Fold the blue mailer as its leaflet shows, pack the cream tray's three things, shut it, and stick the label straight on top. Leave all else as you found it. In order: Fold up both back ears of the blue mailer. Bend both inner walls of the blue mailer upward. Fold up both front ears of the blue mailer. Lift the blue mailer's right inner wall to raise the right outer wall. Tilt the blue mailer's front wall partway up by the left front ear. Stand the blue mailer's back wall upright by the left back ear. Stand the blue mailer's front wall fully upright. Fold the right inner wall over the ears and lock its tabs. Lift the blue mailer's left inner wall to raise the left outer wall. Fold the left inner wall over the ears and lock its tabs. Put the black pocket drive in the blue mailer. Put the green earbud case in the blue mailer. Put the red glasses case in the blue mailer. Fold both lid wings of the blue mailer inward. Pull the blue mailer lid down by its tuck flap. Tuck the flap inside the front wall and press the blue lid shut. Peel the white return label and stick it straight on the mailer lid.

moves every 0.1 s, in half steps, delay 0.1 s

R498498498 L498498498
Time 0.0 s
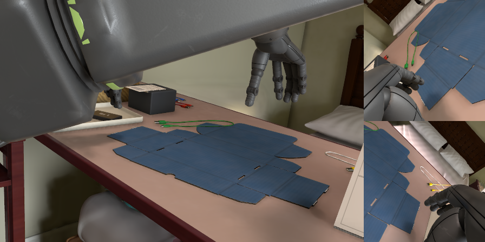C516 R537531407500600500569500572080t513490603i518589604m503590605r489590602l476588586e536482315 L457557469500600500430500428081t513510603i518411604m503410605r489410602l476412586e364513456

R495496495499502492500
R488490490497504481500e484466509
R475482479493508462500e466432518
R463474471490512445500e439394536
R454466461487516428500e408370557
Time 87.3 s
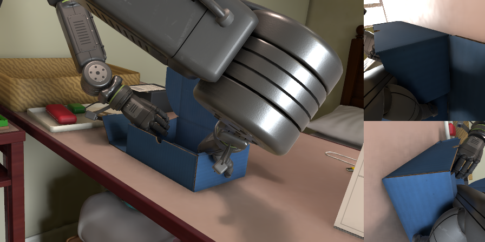C516 R526576432540583539430500571012t511526603i518551604m504552603r490551601l478553592e518513331 L492573475562559551443489581000t516466605i524455605m504457604r490460602l477459592e417482496

Rt501505498
hold
Rt501506498
hold
Rt501507498
hold
R500520498t502507498
R500510498t502508498
R500504498
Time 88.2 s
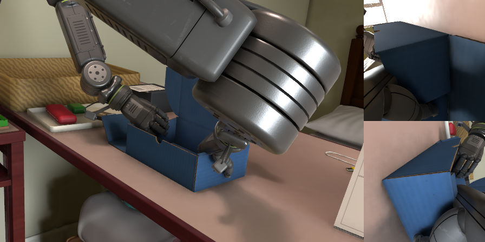C516 R526576432539584538430500571012t510527602i518551604m504552603r490551601l478553592e518513332 L492573475562559551443489581000t516466605i524455605m504457604r490460601l477459592e417482496

R500500500
R500504500t502508498
R498512500
R498520500t501508497
R498526500t500508497
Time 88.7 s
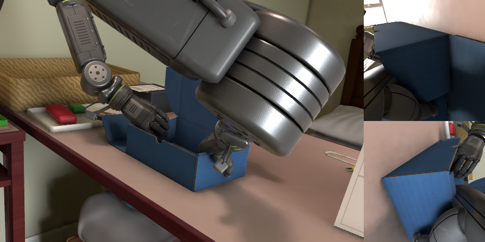C516 R526576432540583540430500571011t512528602i518551604m504552603r490551601l478553592e518513331 L492573475562559551443489582000t517466605i524455605m504457604r490460601l477459592e417482496

R498530498
R498532498
hold
R500530498t501509497
hold
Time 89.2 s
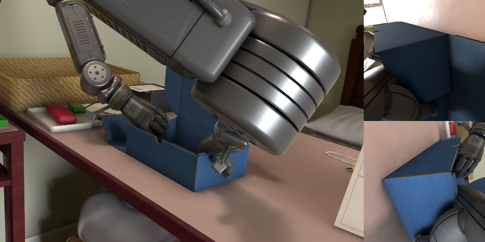C516 R526576432540583538430500572011t510527602i518551604m504552603r490551601l478553592e518513332 L492573475562559551443489581000t517466605i524455605m504457604r490460601l477459592e417482496

hold
Rt502505498i500504500m500503500r500505500l500505500
Rt503497500i500511501m500510501r500509501l500512500
Rt504488502i500517501m500516501r500514501l500517500
Rt504481503i500519501m500518502r500517501l499518499
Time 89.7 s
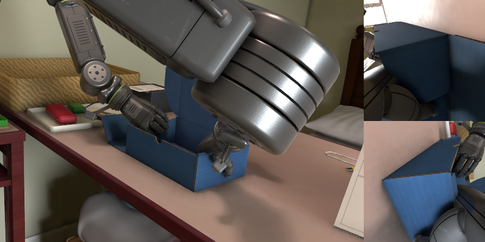C516 R526576432540584538430501572020t511525602i518558605m504558604r490558602l477561592e518513332 L492573475562559552443489581000t517466605i524455605m504457604r490460601l477459592e418482496

Rt502477502i500517500m500516501r500514501l499515498
Rt499483501i500511500m500511500r500513500
Rr500508499
Rr500505499l500501499
Rm500501500
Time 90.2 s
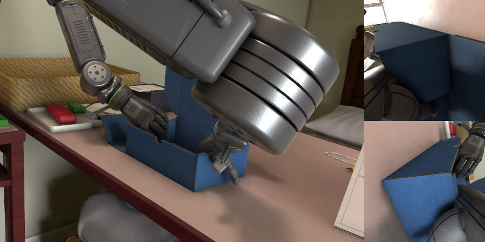C516 R526577432539584538430500571065t513500605i518578605m504578605r490578602l476579590e518514332 L492573475562559552443489581000t517466605i524455605m504457604r490460601l477459592e418482495

hold
R503524496505498495500l500501500
R501504494500500500500
R499480492497504506500
R497448491491512515500
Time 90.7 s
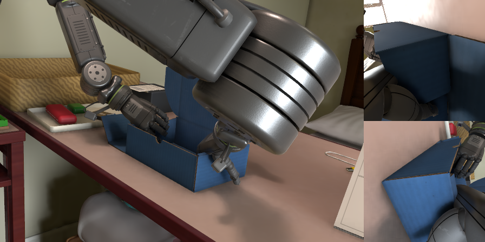C516 R526576432538585537430501572065t512500605i518578605m504578605r490579602l476580590e518513332 L492573475562559551443489581000t517466605i524455605m504457604r490460601l477459592e418482495

R495420493486520522500e520456491
R494408497478532533500
R496414501474542540500
R497422506471550546500
R496428509473556546500
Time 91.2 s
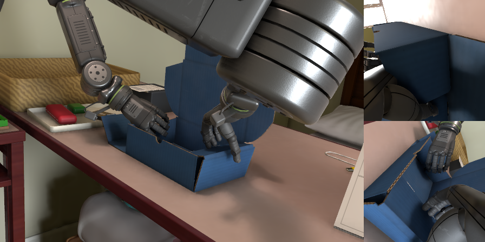C516 R525562430526595519445498584066t512500605i518579605m504578605r490579602l477580590e521506331 L492573475563559551443489582000t517465605i524455605m504457603r490460601l477459592e417482496

R489442516480562541500
R480456523488568532500
R472470530494572523500
R468480533497574518500
R470488531499566514500
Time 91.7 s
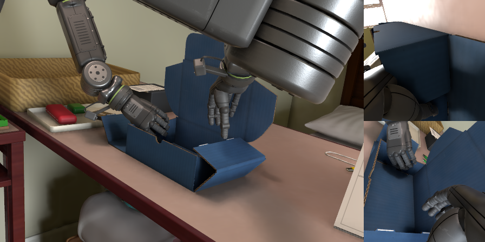C516 R521552433505600501488500599065t512500605i518578605m504578605r490579602l477580590e523503335 L492573475562559551443489582000t517465605i524455605m504457603r490460601l477459592e417482496

R475492526500552510500
R483494517501534506500
hold
hold
hold
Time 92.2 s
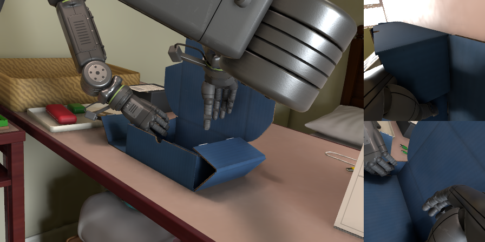C516 R517550437500600500517500599065t512500605i518578605m504578605r490579602l477580590e522506340 L492573475563559551443489582000t517465605i524455605m504457603r490460601l477459592e417482496

hold
hold
R506496489506490501500t500504500i500495500m500495500r500495500l500495502
R515488474514480501500t500509500l500491502
R527480454526464503500t500509500i500495500m500495500r500495500l500496501
R535474439536454504500t500503500i500495500m500495500r500495500l500496500
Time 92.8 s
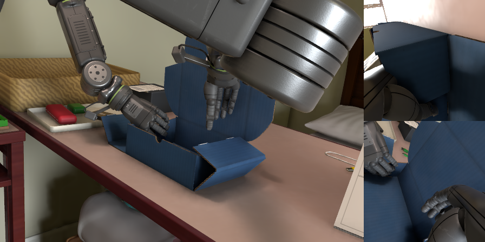C516 R519549434499600506508494599054t513507605i518574605m504574605r490574602l477573592e522504334 L492573475563559551443489582000t517465605i524455605m504457603r490460601l477459592e417482496

R545468431542448506500t500502500i500495500m500495500r500495500l500498500
R549468430546446506500t500502500i500498500m500499500
R553476434550448507500t501513499i500494500m500497500
R555492445553452508500t500501500i500499500m500499500
R557528466561460513500t500507499i500495500m500496500
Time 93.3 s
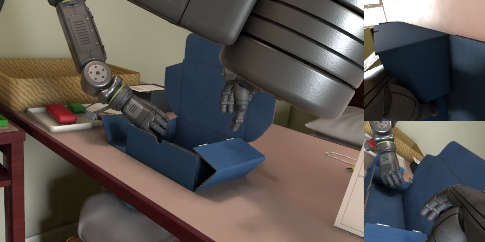C516 R527544422488595531476468592041t513514605i518567605m504569605r490569602l477571592e520502319 L492573474563559551443489582000t517465605i524455605m504457603r490460601l477459592e417482496

R555564488564470520500t499495500i500502500m499500500
R539586507557478521500t500496500
R517590517545482518500m500501500
R491578527532482514500e478560586
R474560532519480509500
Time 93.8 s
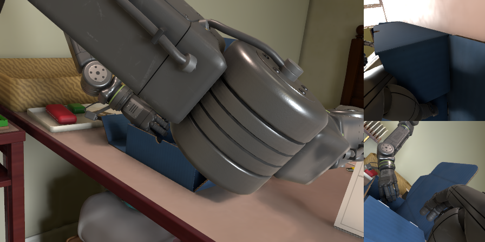C516 R534557422468573560466432565045t513510605i518569605m503568605r490569602l477571592e512521329 L492573474562559551443489582000t517465605i524455605m504457603r490460601l477459592e417482496

R462536540508478503500
R457518545498474498500
R457506547489474492500
R460502544482476487500
R465502536470480476500
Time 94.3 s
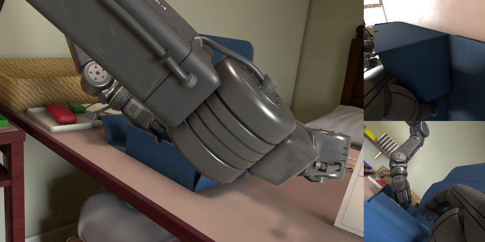C516 R527562429459573555456431558047t513509605i518569605m504568605r490569602l477571592e512523340 L492573474562559551443489582000t517465605i524455605m504457603r490460601l477459592e417482496

R470504529457484466500
R477506524451490459500
R482508519447494454500t500503500e534444512
R485512518446498452500t500506500e533440520
R485514516448500452500t500507500e529442530
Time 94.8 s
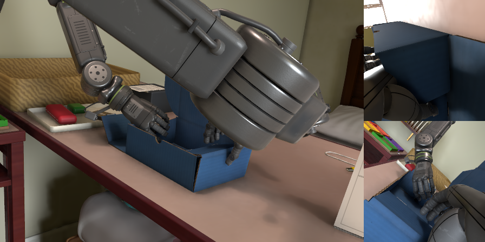C516 R523564433479595522436470571051t512505604i518569605m504568605r490569602l477571592e519513344 L492573474563559551443489582000t517465605i524455605m504457603r490460601l477459592e417482496

R490512512456502460500t500508500
R492510509465502467500t500505500i500499500r500498500l500498500
R495506507479500480500t501510500i500496500m500498500r500494500l500494500
Rt501516499i500492499m500496499
Rt501518498i500492499
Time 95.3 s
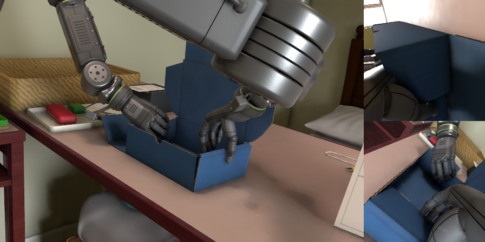C516 R522566434500600500433500574048t513506604i518567605m504568605r490566602l477567592e521507349 L492573475563559551443489582000t517465605i524455605m504457603r490460601l477459592e417482496

Rt500516499m500496500r500497500l500498500
R495500503t500511499i499500500m500499500l500498500
R495500505500500500500t499507500i500503501
Rt499505500i500504501m500502501
Rt500503500 L500508502501502496500e491514503
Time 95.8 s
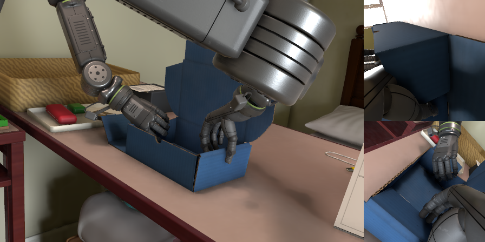C516 R522567434501600499433501574044t513508605i518564605m504564605r490562602l477563592e522506349 L492573474563559551443489582000t517465605i524455605m504457603r490460601l477459592e417482496

Rt500503500m500502500 L500506502498504500500e485514505
L500504502498504502500e485512505
Rt500503500i500501500
hold
hold
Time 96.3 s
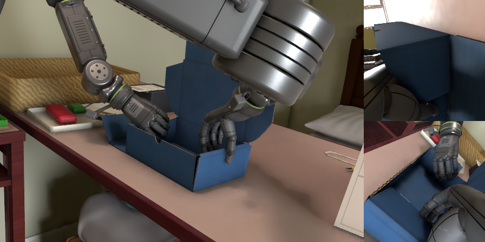C516 R522567434501600499433501574048t514506605i518566606m504566605r490562602l477563592e522507349 L492573475562561550444490582000t517465605i524455605m504457603r490460601l477459592e415483496

L500504500
Rt499504500
R498498500
R498496498509502508500t499505500
R501494496519502518500
R503490492532502528500
R504490491538500535500i500503500m500502501r500507500l500506500
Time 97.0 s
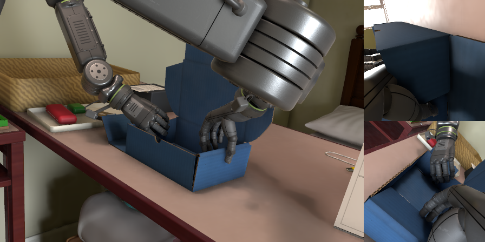C516 R522566434496600505434494574048t514506605i518566606m504566605r490562602l477563592e521508348 L492573475562560550444490582000t517465605i524455605m504457603r490460601l477459592e415483496

R503490494535500531500t499505500
R500492498524502523500t499506500i500502500m500502500r500506500l500506500
R498496502514502513500
Rt499507500
Rt499508500
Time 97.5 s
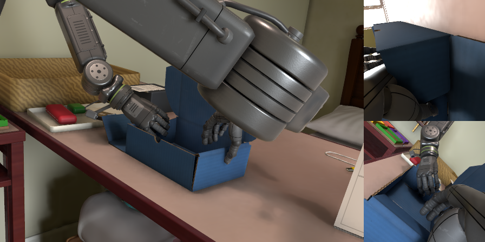C516 R522564434479595524438468571050t513506605i518569606m504569605r490569602l477571592e518514343 L492573475562560550444490582000t517465605i524455605m504457603r490460601l477459592e415483496

Rt499509500
Rt499510499
Rt499511499
Rt499511499 L500502500
Rt499511499 L500500500e491508503
Rt499511499 L500498500e491510503
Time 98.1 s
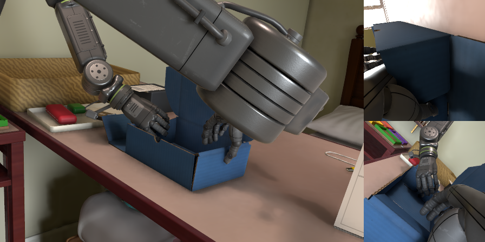C516 R522564433479595524438468571049t513507604i518569606m504569605r490569602l477571592e518514343 L492573475562560550444490582000t517465605i524455605m504457603r490460601l477459592e415483496

Rt499511500
hold
hold
hold
hold
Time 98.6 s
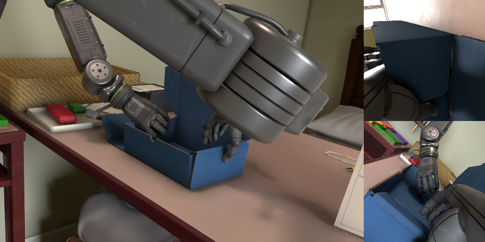C516 R522564434479595524438468571044t513512605i518569606m504569605r490569602l477571592e518514343 L492573475563560550444490582000t517465605i524454605m504458603r490461601l477459592e414483497

Rt498507499 L496502501t499472486i493512495m500503499r499500500
L493502505500502498500t498476489i493511496m500502500l500499500e481516505
Rt499506499 L493502507t498479491i494510496m500501499
Rt500503500 Lt498483493i497511496m500503498r501501500
Rt500501500 Lt498485494r501502499
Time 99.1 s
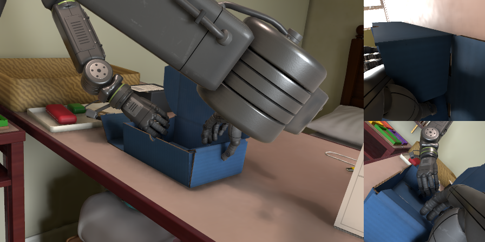C516 R522564434479595524438468571041t511515604i518569606m504569605r490569602l477571592e518514343 L492573476563560550445490583000t516463605i519452606m503455605r489459602l477458592e412484498

Rt501500500 L498502500t498486494m501503498r501502499
Rt501499500 Lt498487495
Rt501498500 L498502500500500498500i498510496r500501500
R498498500t501498500 Li498509496m500503499
Rt501498500 Lt499487495
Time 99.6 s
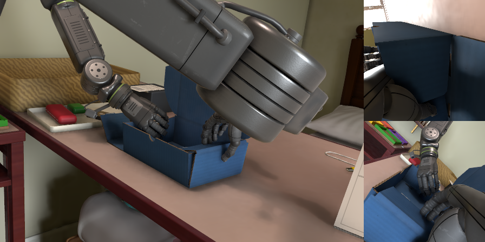C516 R522564434479595524438468571043t512513604i518569606m504569605r490569602l477571592e518514343 L492573476563560550444490582000t515465605i518453606m504456604r490459602l477458592e411485498

hold
L498500500500500500500
Rt500500501
hold
hold
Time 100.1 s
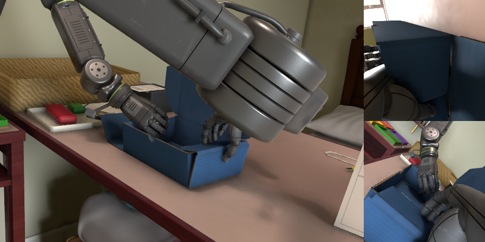C516 R522564434479595524438468571047t512509605i518569606m504569605r490569602l477571592e518514343 L491573477562560550444490582000t514465605i518453605m503455604r489459602l477458592e411484498

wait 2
Lt500488495i500508497r500502499
Rt500501499 L500502500501502496500e487518502
hold
Rt500502499 Li499507498m500502499
L498502500
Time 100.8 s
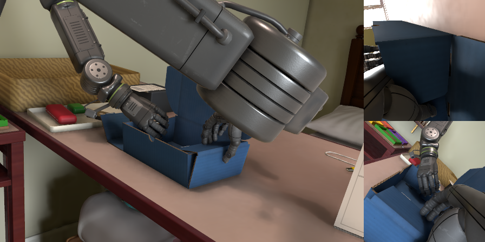C516 R522564434479595524438468571047t513509605i518569606m504569605r490569602l477571592e518514343 L491573477563560550444490582000t514465605i519453605m503456604r489459602l477458592e410485498

hold
hold
R496498501506500503500 L498504498503500496500t500486495i499509497m500503499
R496496501511502508500 L498504498505500495500m500503498e490520500
R494496501514502513500 L498504498505502493500t500485494
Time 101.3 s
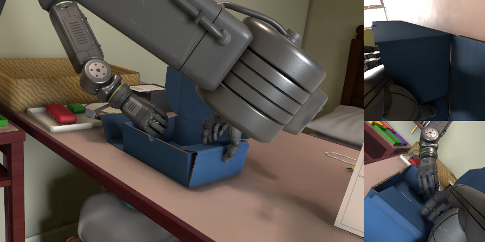C516 R522564434477594526438465571047t512509604i518569606m504569605r490569602l477571592e518515343 L491573477563559551444490582000t514465605i518453606m503456604r489459602l477458592e410486498

R494496501514504511500t501502500 L498504500505502493500
R491500504502502500500 L498506500
R490502508486502487500
R488508512466500474500t501503501
R485510516456500464500
